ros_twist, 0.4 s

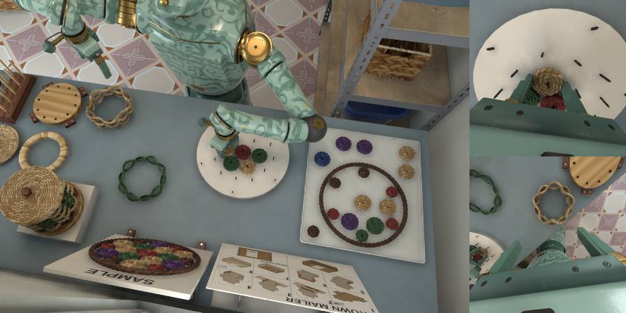R 397 -210 281, 1 0 -100, -33 -94 0, 110. L 409 238 35, 0 1 -100, -97 26 0, 57. Base. Camera 872 471 1140, -37 -16 -92, -38 93 -1

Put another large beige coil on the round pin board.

right_twist: {linear: {x: 0.000, y: 0.000, z: 0.000}, angular: {x: 0.00, y: 0.00, z: 0.00}}
right_gripper: {position: 0.110}
left_twist: {linear: {x: 0.001, y: -0.001, z: 0.004}, angular: {x: 0.00, y: 0.00, z: 0.00}}
left_gripper: {position: 0.072}
cmd_vel: {linear: {x: 0.000, y: 0.000}, angular: {z: 0.000}}
